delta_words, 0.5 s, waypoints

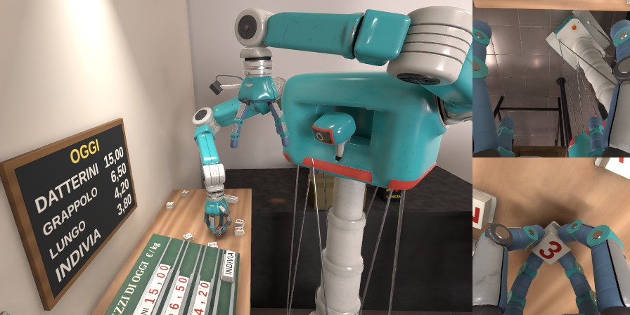R -87 552 864, 1 100 0, -95 1 31, 22, tips 0 -18 122, 18 0 122, 0 17 122, -18 0 122. L 44 142 583, 0 100 0, -68 0 73, 126, tips 0 73 123, 73 0 123, 0 -73 123, -73 0 123. Base. Camera 573, -1 31 95, 100 4 0

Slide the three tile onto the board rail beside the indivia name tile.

R right 18 up 35 near 25 cw 13 tipleft 4 close 15t500507496i489500495m500489495r511500495 L right 0
